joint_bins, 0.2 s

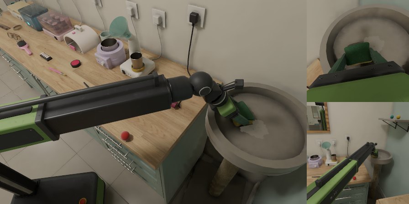R joints -7 304 -3 -48 5, 1038 116 954, 67 4 -74, 7 -100 0, 79. Torso joints 644. Camera 722 -274 1538, 0 64 -76, 99 -10 -8

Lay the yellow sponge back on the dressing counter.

126 128 126 128 131 181 128
